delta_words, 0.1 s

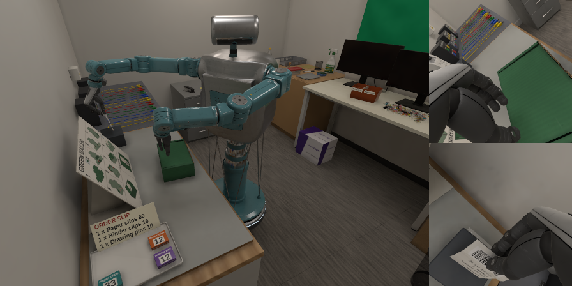R -591 490 1079, 31 94 16, -83 35 -43, 0, tips 15 39 124, 22 49 125, 4 50 125. L -217 543 804, 0 100 1, 47 0 -88, 36, tips 15 -21 124, 21 -72 125, 4 -73 125. Base. Camera 1493, -1 54 84, 100 1 0

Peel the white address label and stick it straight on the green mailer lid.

R right 9 up 15 away 4 tipaway 0t502516494i498490496m501495498 L right 0 close 1t500500501i500500500m500500500 B500500500
